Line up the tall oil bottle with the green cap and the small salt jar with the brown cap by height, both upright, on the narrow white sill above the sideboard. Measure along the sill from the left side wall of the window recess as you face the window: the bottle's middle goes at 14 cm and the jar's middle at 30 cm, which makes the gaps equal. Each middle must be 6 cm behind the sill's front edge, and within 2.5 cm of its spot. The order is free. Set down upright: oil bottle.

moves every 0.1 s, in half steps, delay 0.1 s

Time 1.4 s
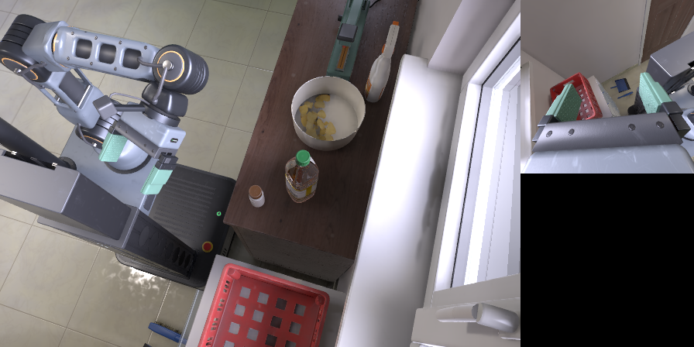C570 R434666311448543426421508561094e381661375

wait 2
R500502500e499490501
Re496480501
Re496472501
Re496468501
Re496464501
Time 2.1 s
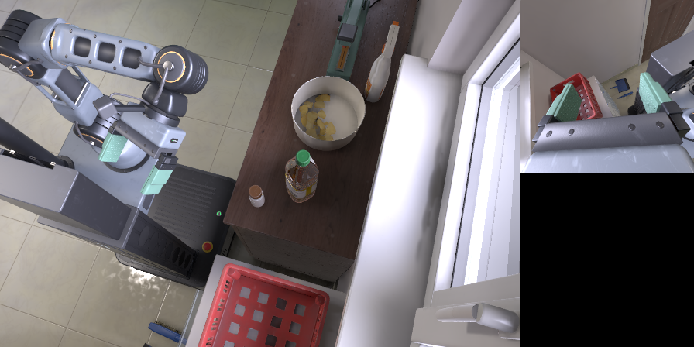C570 R434666311448543426421508561094e380658375

Re496464501
Re497466500
Re499468501
R501498501e500474500
Re500484500
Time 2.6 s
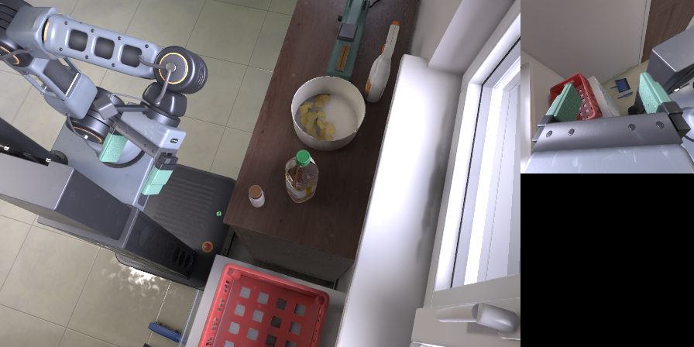C570 R434666311448543426421508561094e379648375

R500500500
hold
hold
hold
R508518506500496500500
R516540512503490500500
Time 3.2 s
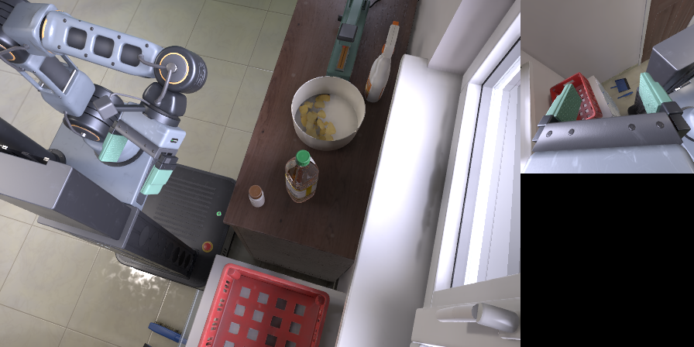C570 R434666311448543426421508561094e379646375

R523562519504482502500
R530578524504478502500
R534588528506476500500
R537594529507476502500
R535594530507476502500
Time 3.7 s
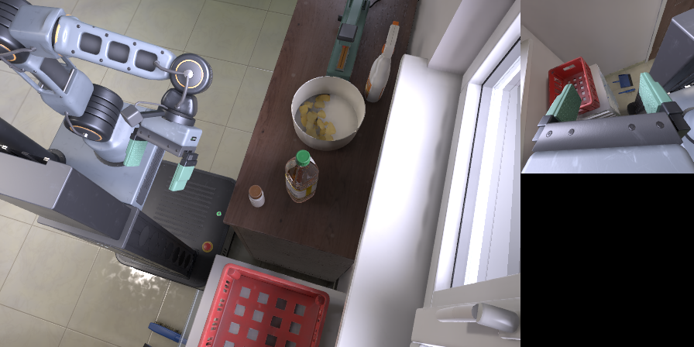C570 R440681316458544421413506549094e379646375

R535594530506474500500
R535594530506474500500
R535592530506474500500
R535594530507474502500
R534594531507474502500
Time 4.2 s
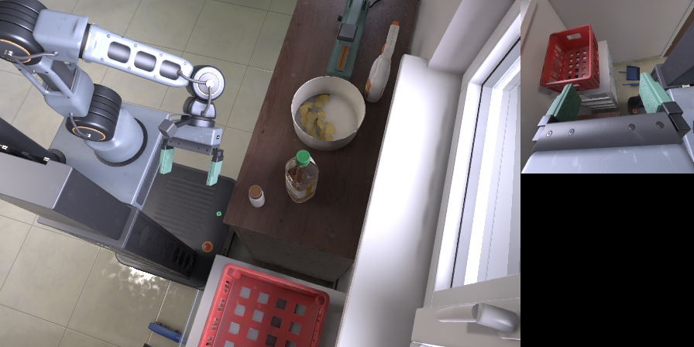C570 R450709325479548415403502525094e385646374

R535592533507474502500
R535592533508474500500
R535592533508474500500
R534594534508474500500
R534594534508474500500
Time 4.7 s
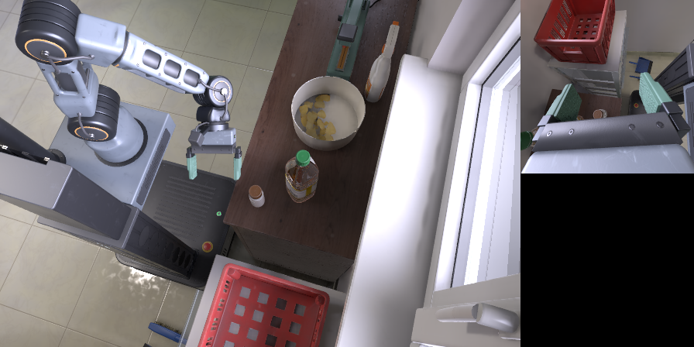C570 R459735334499554416400500501094e400648374

R534594534508474500500
R532594535508472500500
R532592535510474502500
R531588534510476502500
R528582531507476502500
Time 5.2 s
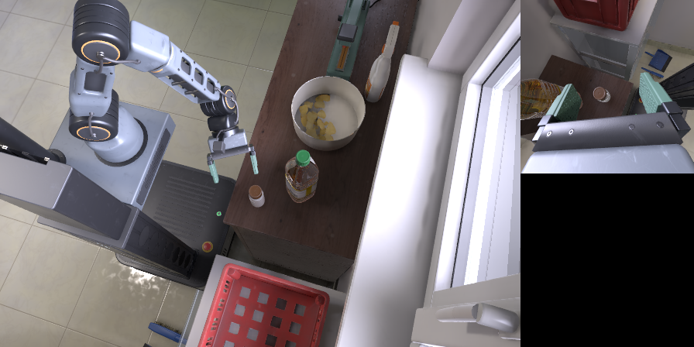C570 R468761343518560422403500477094e420656378

R523562525507480502500
R515540516506488500500
R507520507503494500500
R503506503
hold
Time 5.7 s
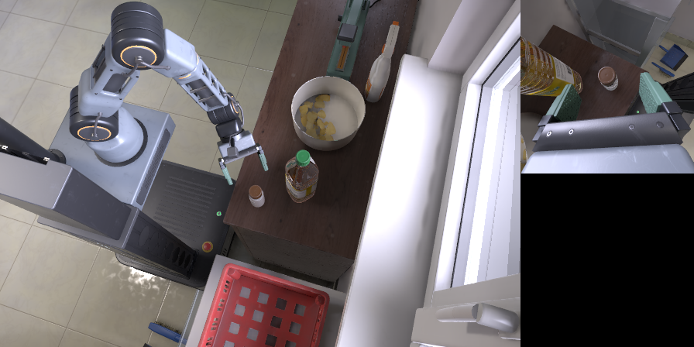C570 R473776349528564429407500463094e431663381

hold
hold
hold
R503512494500500500474
R506526489
R509540481
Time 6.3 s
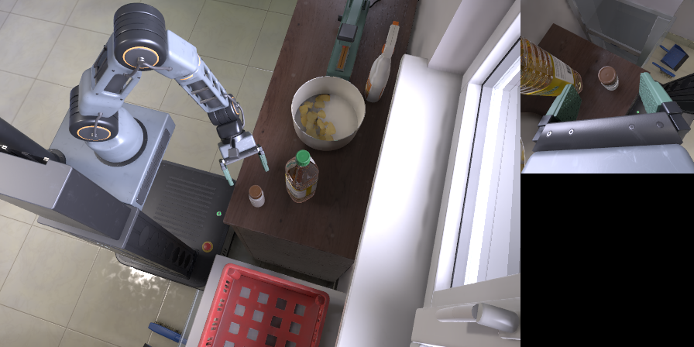C570 R474778348529564429407500463094e432664380

R511550476
R514552474
R514552471
R511548471
R510544475
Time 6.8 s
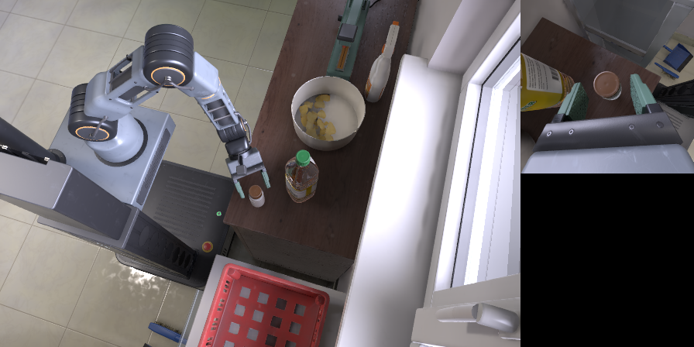C570 R477790342528564429407500463068e443675377

R507534480
R505522487
R502510493
hold
hold
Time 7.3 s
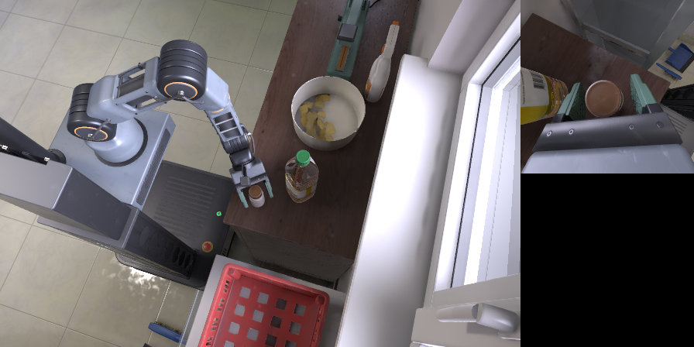C570 R479798337528564429407500463068e449682373

R501500501500500500465
hold
R500500500
hold
hold
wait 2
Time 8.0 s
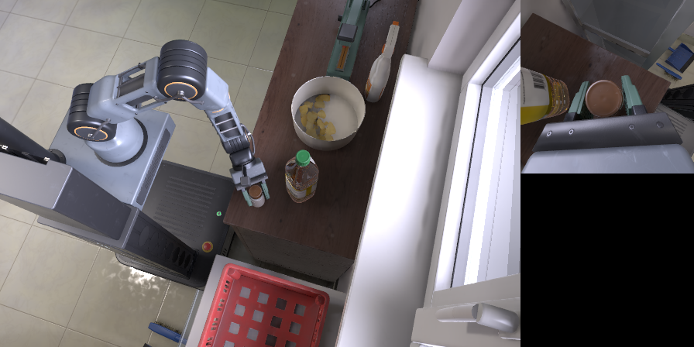C570 R479798337528564429407500463042e449682373

hold
R500498500
R500488500
R500476500
R499462501
R499452501
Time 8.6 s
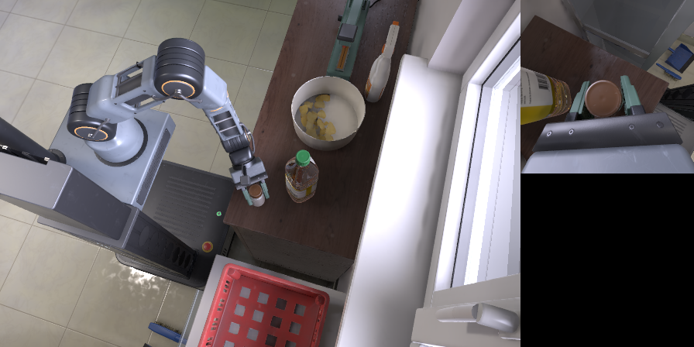C570 R479796337528564429407500463042e447680373

R500454500
R500462500
R500478500
hold
hold
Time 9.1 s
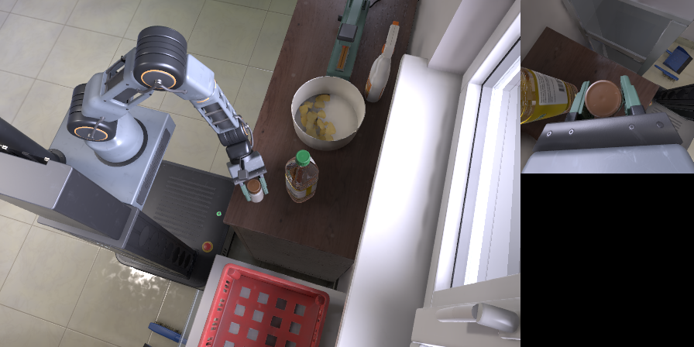C570 R479785338528564429407500463042e440671373

R509482495500498500500
R516460488501496499500
R526436481501494499500
R535420476500494500500
R544408474499494501500
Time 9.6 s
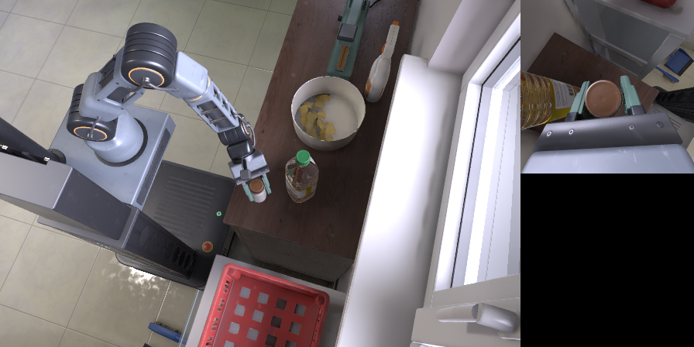C570 R482778335531565430408501460042e435666371

R546404474499492501500
R549404477499492499500
R550406481499492499500
R554406485500492500500
R557406488500492500500
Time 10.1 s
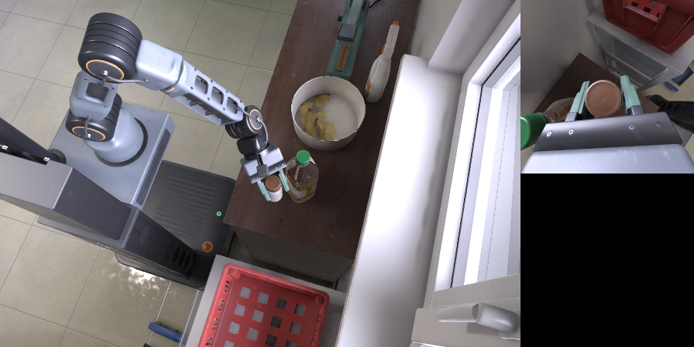C570 R495752329535564432411500454042e421656369

R561408490500490500500
R567410493500488500500
R570412496499486499500
R572416499499486499500
R578422502499486499500
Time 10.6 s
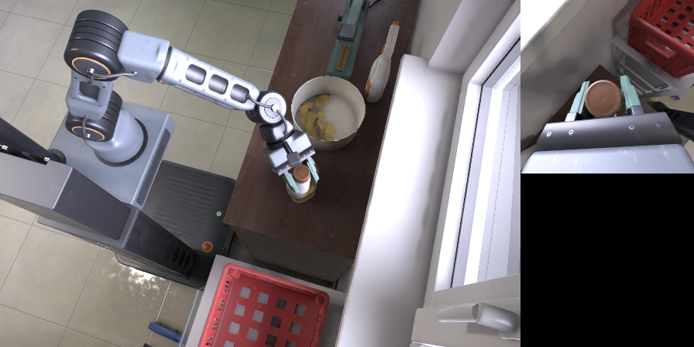C570 R513727327542564436416500446042e417654369

R583426502499484501500
R589432503499482501500
R595440503500482500500
R598452503500480500500
R602462502500478500500
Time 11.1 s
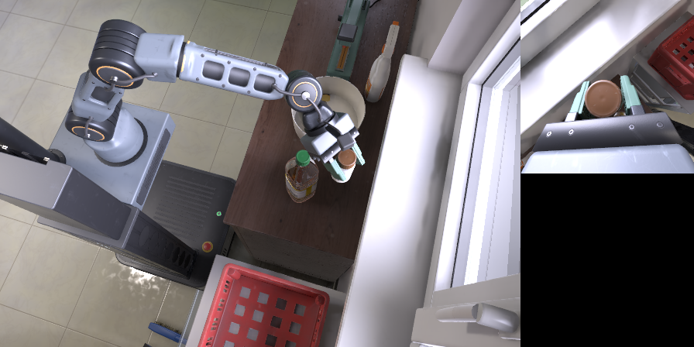C570 R536708327550565443425500434042e428661368

R599478502499476499500
R593492499499476499500
R578510496499480499500
R561522493499484499500
R540526490499490499500
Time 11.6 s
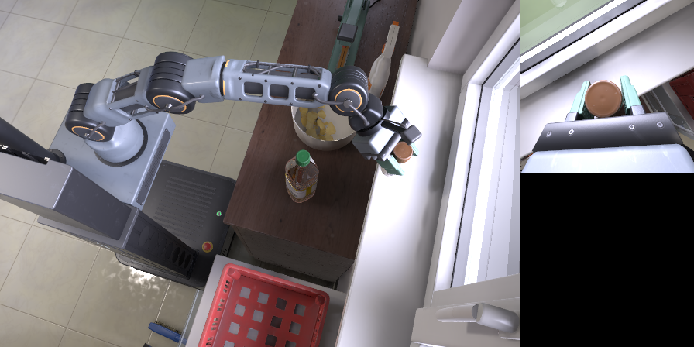C570 R561704328561565454440500420042e447682364

R524522491
R510512496
R501504499
hold
hold
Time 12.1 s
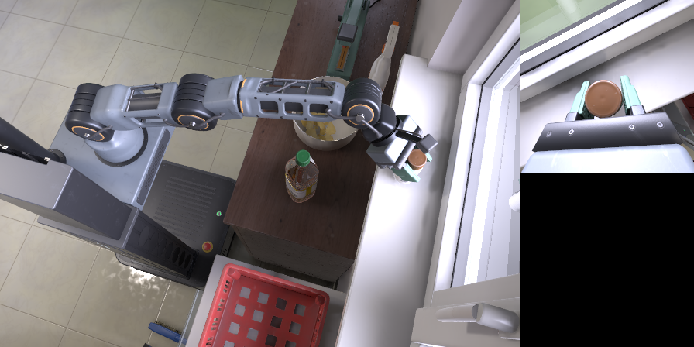C570 R567709326563564456443500418042e454695361

hold
R500504500
R500508500
R500510500
R500510500
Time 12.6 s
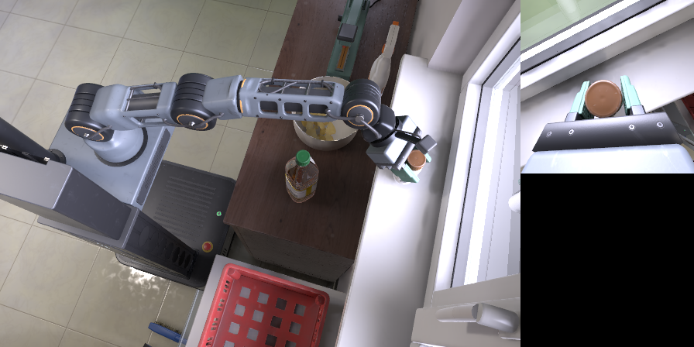C570 R567709326563564456443500418042e454694361

R499510501
R499510501
R500500500500500500500
hold
hold
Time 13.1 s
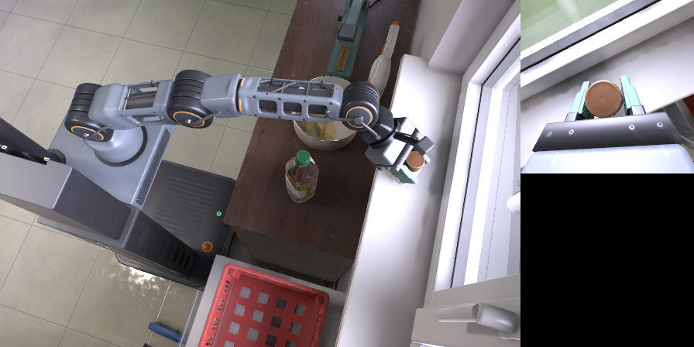C570 R567711326563564456443500418042e453692362

hold
hold
hold
R500500500500500500517
hold
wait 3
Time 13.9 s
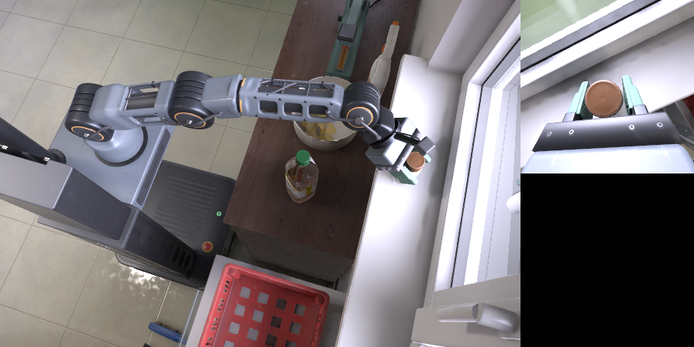C570 R567711326563564456443500418050e453693362

R499500501500498500500
R499498501500498500536
R496494504
R488490508
R474474519500502500500
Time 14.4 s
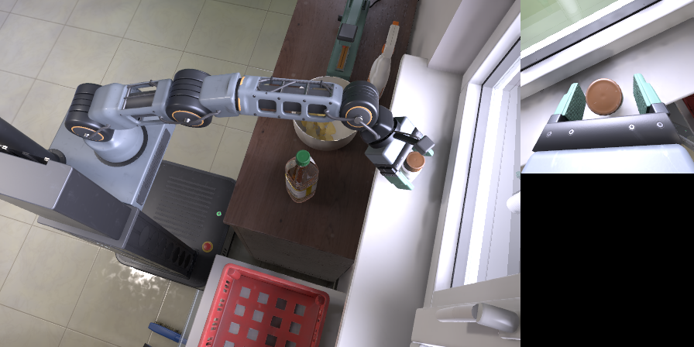C570 R567710327564564457444500417081e452691362

R455458531
R439470537496510501500
R432498538491520502500
R433522539487524501500
R433530539486524499500
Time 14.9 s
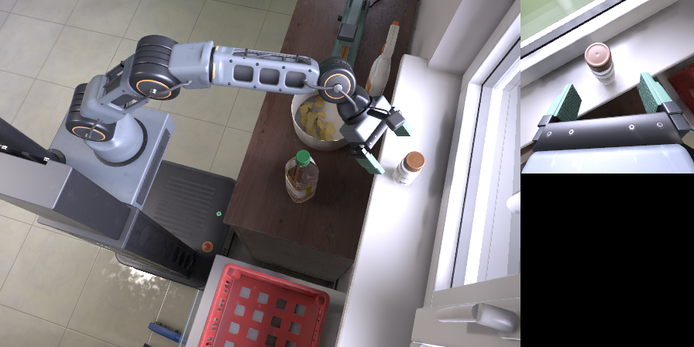C570 R554705334560563450438497422094e440671368

R427536542485522498500
R424542545483522496500
R423548543483522494500
R423552543483520494500
R423556540485518492500
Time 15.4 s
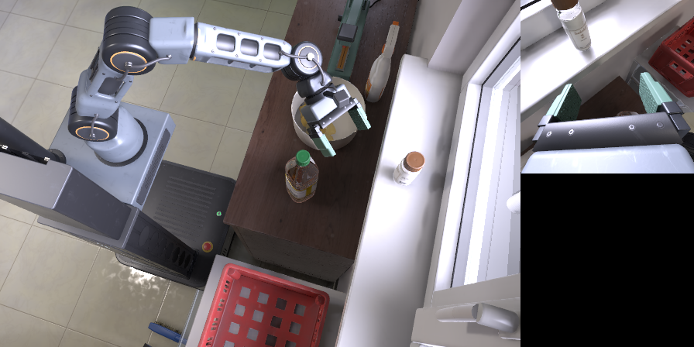C570 R532716347549550429422489438094e429661376

R426562538483518491500
R430570537485516489500
R436576534484516488500
R445582532485514487500
R453588529485510484500
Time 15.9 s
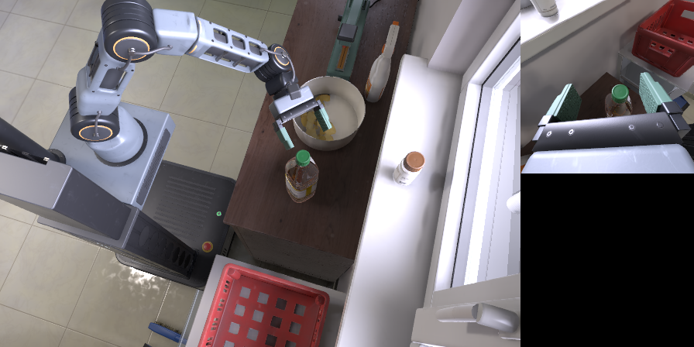C570 R513734357542534416413490452094e428661383

R462588527487506482500
R469586526489502483500
R479570519492500485500
R488552511493500490500
R494530505497500494500
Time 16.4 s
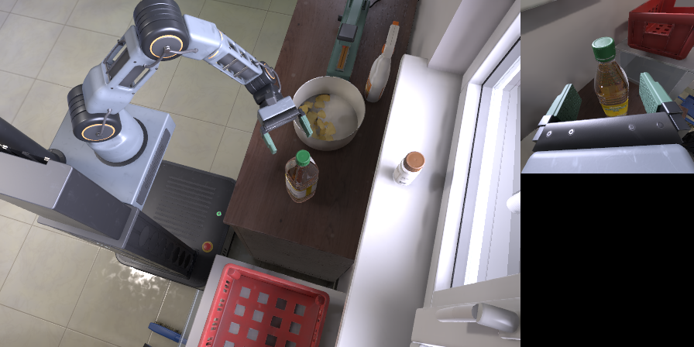C570 R504756363543519412410499456094e439673392

R497510503500500497500
hold
hold
R508512488
R515526472500498500500
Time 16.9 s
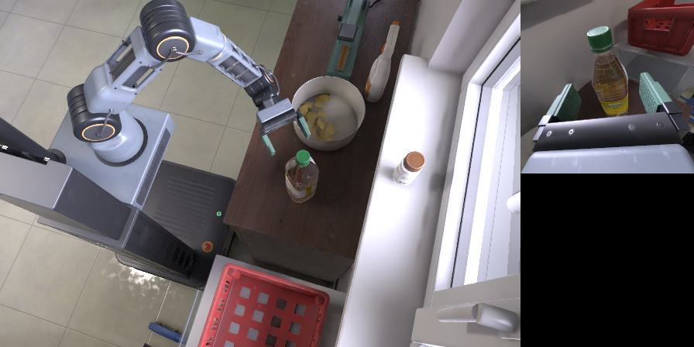C570 R504758363544517412410500456094e441676393

R520538457500496500500
R523544451500494500500
R525544450
R523542451
R517534463
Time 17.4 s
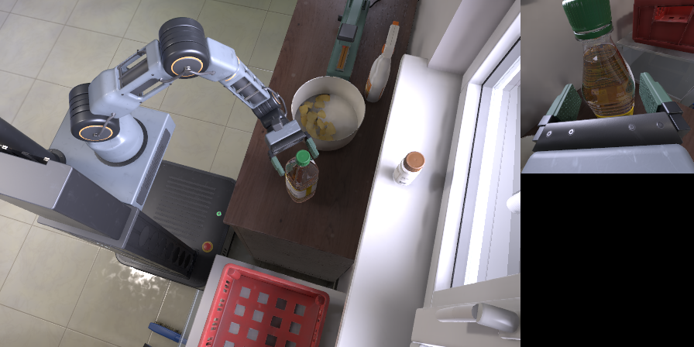C570 R510769351546517413412500453094e448683388

R511522474
R506510489
hold
hold
R500498500500500500492
hold
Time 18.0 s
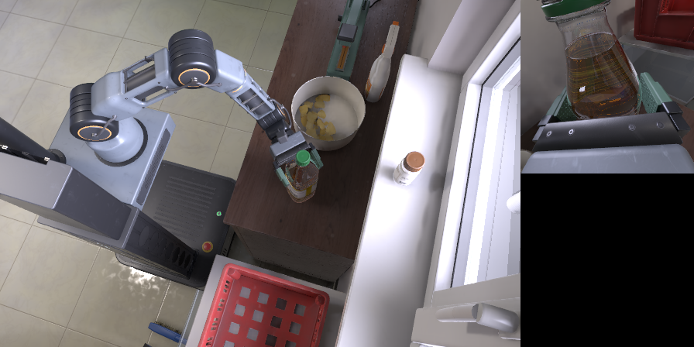C570 R512774346546517413412500453094e452688384

R500500500
hold
R500500500500500500492
hold
R500500500500500500492
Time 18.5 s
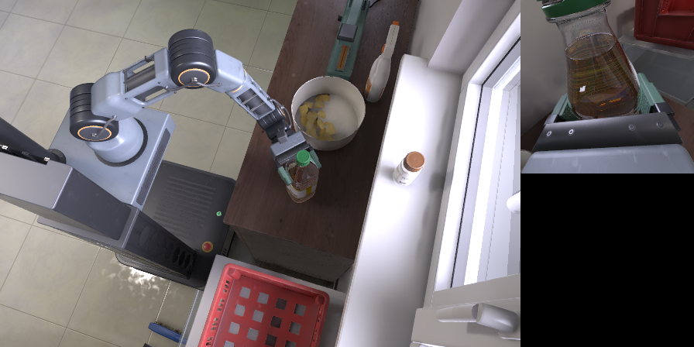C570 R512774346546517413412500453080e452688384

hold
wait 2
R500498500500500500492
R500490500
R500476500
R500456500
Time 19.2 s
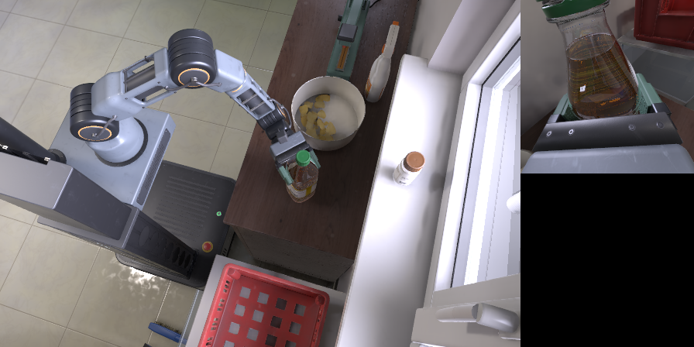C570 R512773346546518413412500453078e451688384

R499446501
R499446501
R499456501
R500476500
R500490500
